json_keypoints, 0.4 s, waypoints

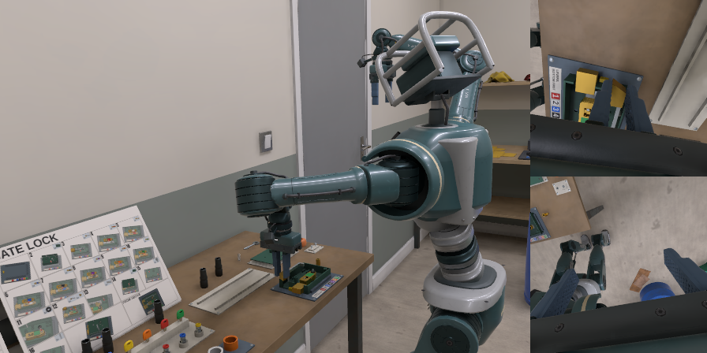R 311 -358 505, 0 0 -100, 0 -100 0, 110. L 396 186 57, 0 0 -100, 100 1 0, 18. Base. Camera -288 1181 595, 58 -79 -21, -81 -58 -5
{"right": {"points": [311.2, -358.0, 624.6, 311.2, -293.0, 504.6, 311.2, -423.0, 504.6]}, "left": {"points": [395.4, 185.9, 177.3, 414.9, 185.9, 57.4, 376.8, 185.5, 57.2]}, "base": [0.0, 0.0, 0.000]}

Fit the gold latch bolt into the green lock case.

{"right": {"points": [311.2, -358.2, 624.5, 311.2, -293.2, 504.5, 311.2, -423.2, 504.4]}, "left": {"points": [395.2, 186.3, 172.5, 405.7, 186.2, 52.5, 385.6, 186.0, 52.4]}, "base": [0.2, -0.1, 0.000]}
